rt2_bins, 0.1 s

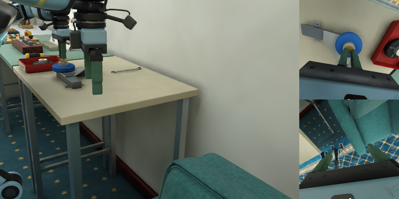R 393 -391 186, 0 0 -100, 0 -100 0, 110. L 358 301 103, -1 1 -100, -31 95 1, 12. Base. Camera 304 -1033 380, 31 88 -35, 95 -32 3

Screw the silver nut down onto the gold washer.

0 128 128 128 128 128 128 0 128 128 128 127 129 83 255 128 128 128
